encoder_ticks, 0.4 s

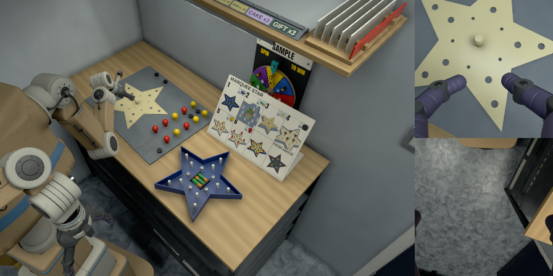R joints 128 -8 -99 78 -84 40 85, 347 -20 417, 0 0 -100, 0 100 0, 126, tips 0 -74 146, 0 74 147. L joints 14 4 116 117 6 -85 58, -72 672 135, -5 54 -84, 100 9 0, 36, tips 0 26 146, 0 -26 146. Torso joints 680. Base. Camera 704 -166 1158, -25 58 -77, 91 41 1
3506,1958,918,2938,1094,2501,3017,126,0,-74,146,0,74,147,2203,2097,3364,3381,2122,1085,2711,36,0,26,146,0,-26,146,680,0,0,2048

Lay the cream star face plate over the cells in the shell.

3507,1951,918,2933,1093,2503,3017,126,0,-74,146,0,74,147,2200,2099,3361,3375,2123,1088,2714,36,0,26,146,0,-26,147,680,-2,13,2048
